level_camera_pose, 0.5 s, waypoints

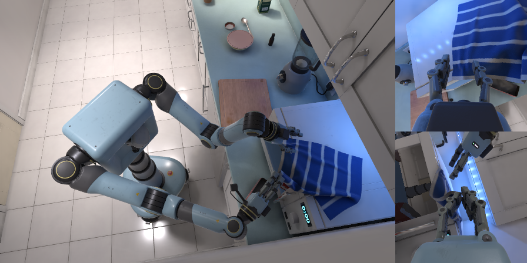R 268 811 231, 67 -17 72, 3 -97 -25, 2. L 351 810 360, 78 62 -2, -28 32 -91, 50. Camera 1147, -1 89 45, 100 2 0
R567703308567483572503403475002 L588702340578562498472532409050

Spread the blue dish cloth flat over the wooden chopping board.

R567703308567483572503403475001 L593709338577564501486518403050
